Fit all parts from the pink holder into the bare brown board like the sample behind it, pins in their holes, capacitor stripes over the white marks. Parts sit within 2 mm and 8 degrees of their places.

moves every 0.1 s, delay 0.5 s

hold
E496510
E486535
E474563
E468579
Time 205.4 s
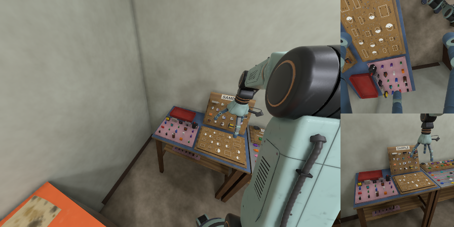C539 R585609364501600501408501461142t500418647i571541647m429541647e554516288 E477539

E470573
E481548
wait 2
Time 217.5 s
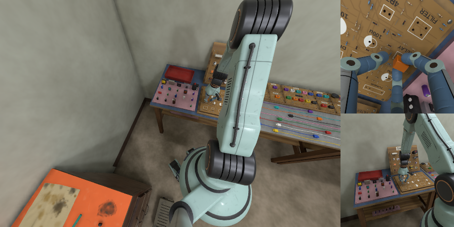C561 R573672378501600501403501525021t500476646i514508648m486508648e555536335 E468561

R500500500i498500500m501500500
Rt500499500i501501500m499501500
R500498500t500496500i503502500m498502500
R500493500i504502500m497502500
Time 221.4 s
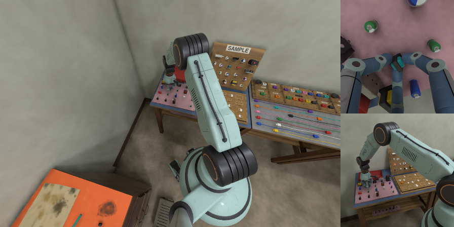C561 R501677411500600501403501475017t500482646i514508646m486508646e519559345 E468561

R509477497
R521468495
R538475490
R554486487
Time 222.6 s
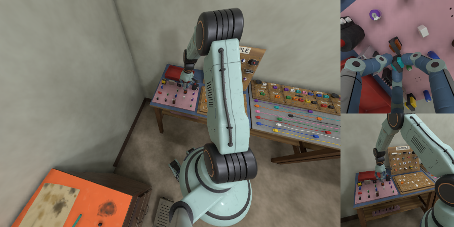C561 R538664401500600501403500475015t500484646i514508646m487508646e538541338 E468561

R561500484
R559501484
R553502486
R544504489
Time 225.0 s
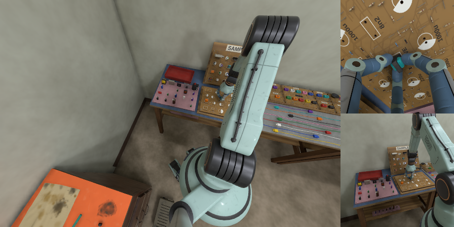C561 R601674385504600499403504477015t500484646i514508646m487508646e570544338 E468561

R500499500t500497500i503502500m497502500
R500498500t500496500i504502500m497502500
R500493500
R498486500i503502500m497502500
R486481502500501500500t500499500
R470481504500503500500t500499500m498501500
R455487506500505500500i501501500
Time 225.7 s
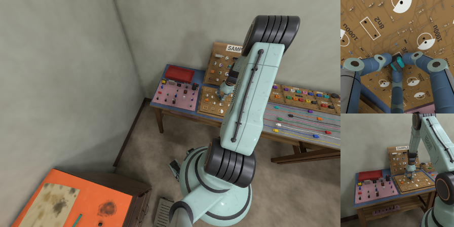C561 R601674384504600499403504477021t500480646i516509646m484509646e570544338 E468561

R444495507500507501500
R440500508500507501500
R440501507500507501500m499501500
R439501507500507501500
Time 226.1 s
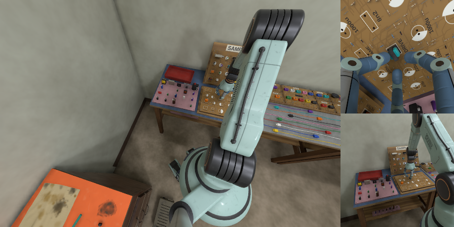C561 R594666385504600499402504480027t500478646i519511646m481511646e565539335 E468561

R440501508500507501500
R440501508500507501500
R439501508501508501500
R440501508501507501500
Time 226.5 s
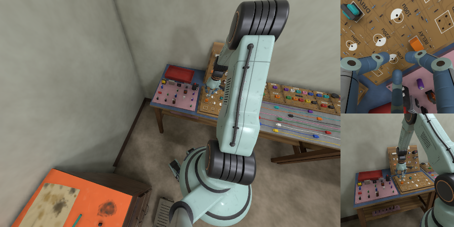C561 R569665389503600499401503490028t500478646i520511646m481511646e552536335 E468561

R439501508500507502500
R439502507500507502500
R441501507501507501500
R441501508501507501500
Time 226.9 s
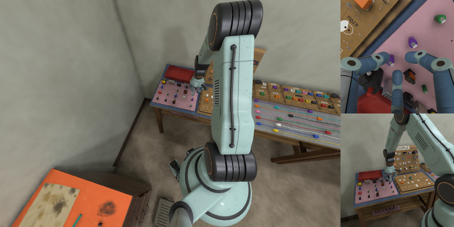C561 R542666392503600500400503501029t500478646i520511646m480512646e538537336 E468561

R441502508500507501500
R444503507500507501500
R449505506501507501500
R461511505501506501500
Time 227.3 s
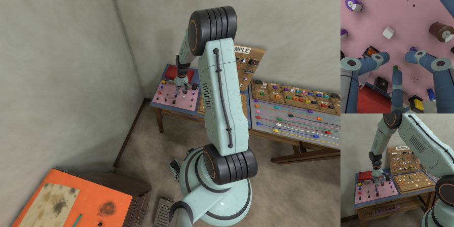C561 R515666396501600500401501512029t500478646i520511646m480512646e525541337 E468561

R475517503501504501500
R488518502
R497515501
R501511500
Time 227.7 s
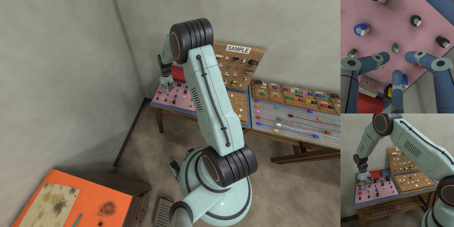C561 R490668399501600500403501523029t500478646i520511646m480512646e514549337 E468561

R500507500
hold
hold
R501500500
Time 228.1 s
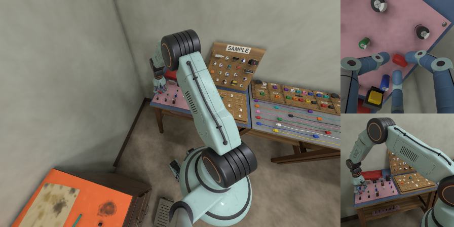C561 R483675400500600501404500527029t500478646i520511646m480512646e509555339 E468561

hold
hold
hold
Rt500499501i497498501m503498501
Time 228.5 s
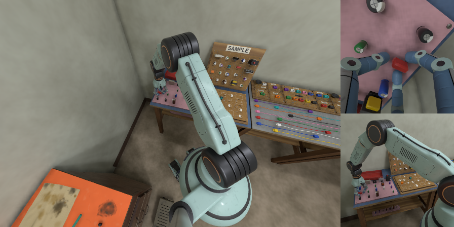C561 R483677400500600501404500526029t500478646i520511646m480512646e509557340 E468561

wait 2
Ri497498501m503498501
Ri497498501m503498501
Ri496498500
Ri495497499m504497500
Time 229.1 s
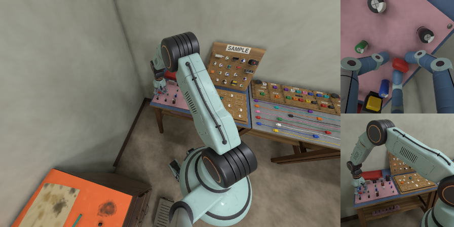C561 R483677400500600501404500526027t500477647i518510647m482511647e509556340 E468561

Ri495497499m505497499
Ri497498499
Ri496498498m506497497
Ri495498498m507497497
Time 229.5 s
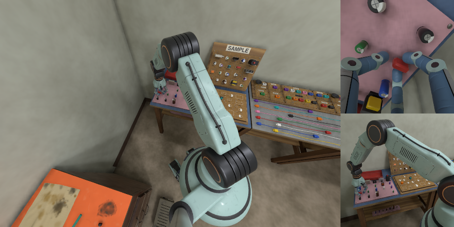C561 R483677400500600501404500526022t500477647i515508648m485509648e509556340 E468561

Ri494499497m508498496
R500499500i493499497
R500495500i491500497m509499497
R502489500m509500497
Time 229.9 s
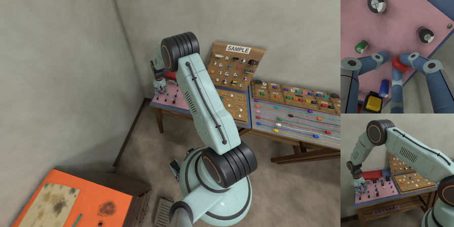C561 R483677400500600501404500526018t500477647i512506648m487507648e509556340 E468561

R511479499
R522471497
R538478494
R553488493
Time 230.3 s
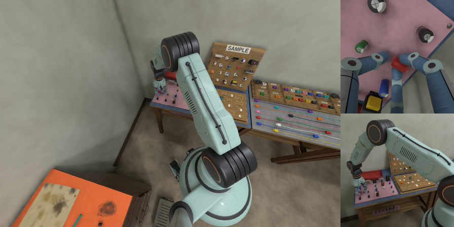C561 R483676400500600501404500526017t500477647i512506647m488506647e509556340 E468561

R559494493
R560497492
R559498492
R559498492
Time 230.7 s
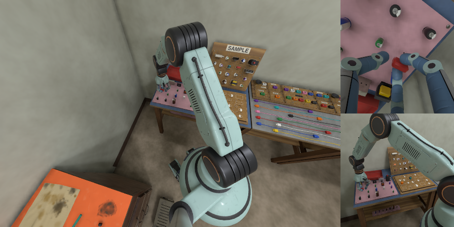C561 R493666399500600502404499526017t500477647i512506648m488507648e516546337 E468561

R559498492
R560498492
R560497492
R559498492
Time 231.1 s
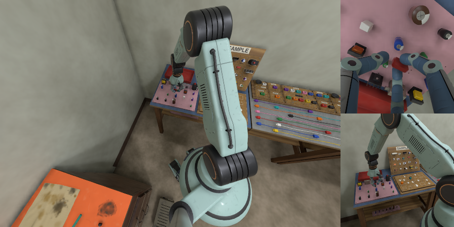C561 R520664395500600501404499526017t500477647i512506648m488507648e528538335 E468561

R560498492
R560498492
R559498492
R559498492
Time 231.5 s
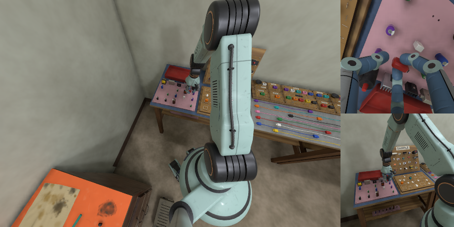C561 R546663391500600501404499526017t500477647i512506648m488507648e541535334 E468561

R559497492
R559498492
R559498492
R556499492
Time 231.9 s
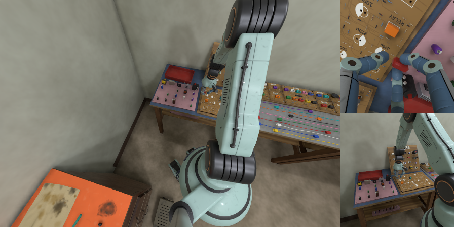C561 R573662387500600501404499526017t500477647i512506648m488507648e555534333 E468561

R550504494
R541511495
R525515497
R512517499
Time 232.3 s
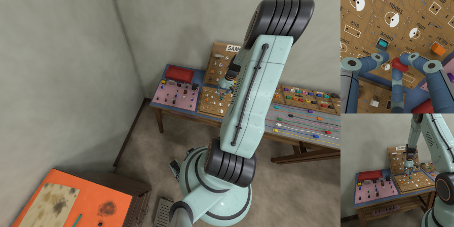C561 R599661384500600501404500526017t500477647i512506648m488507648e568536332 E468561

R504513499
R501507500
hold
hold
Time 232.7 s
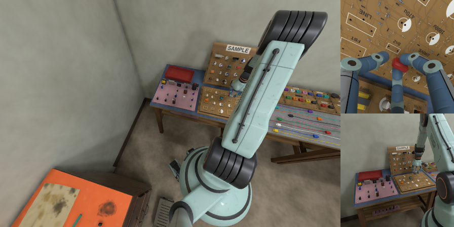C561 R617665381500600501404500526017t500477647i512506648m488507648e579541332 E468561

hold
R500504501498501498500
R500508501497502496500
R500508501
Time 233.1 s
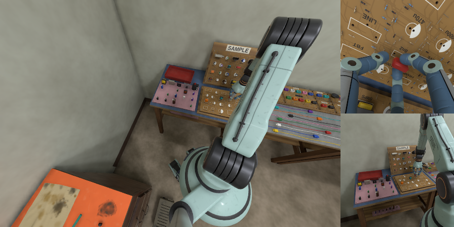C561 R618669381501600501404500526017t500477647i512506648m488507648e580544333 E468561

R499507500
R500507500
R500507500
hold
hold
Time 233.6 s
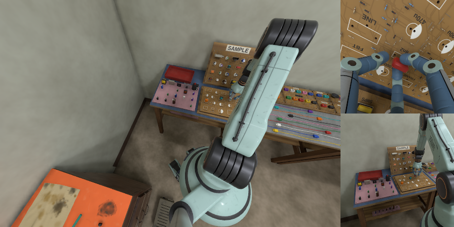C561 R618671381504600498404504528017t500477647i512506648m488507648e580546335 E468561

hold
hold
R500500500499500500500i493500498m506499498
Ri498500499m502500499
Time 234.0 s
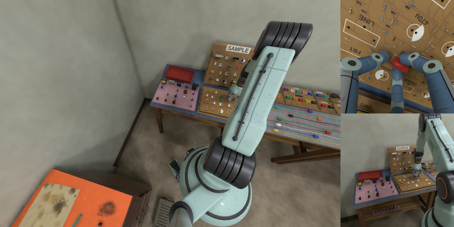C561 R618674381504600498404504528017t500477647i512506648m489507647e580547336 E468561

R500499500t500499500i501500500m499501500
R500498500t500496500i503502500m497502500
R500493500t500499500
R500486500t500503500
R500479500i505503500m495503500
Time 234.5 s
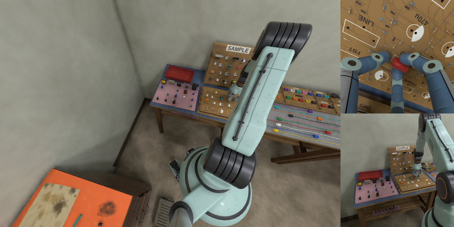C561 R618674381504600497404505528018t500477647i512506648m488507648e580547336 E468561

R497475500t500503500i504503499m496502499
R482479502t500502500i503502499
R465486504i501501499
R451494506500500501500
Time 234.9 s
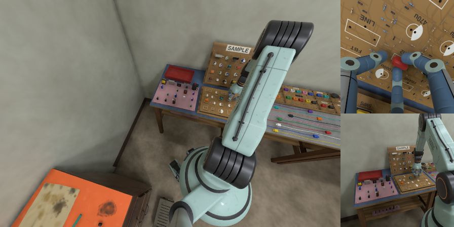C561 R618670381504600498404505528023t500476647i515508648m485508648e579545335 E468561

R442499507
R438502508
R439502508501500501500m501500500
R439502507
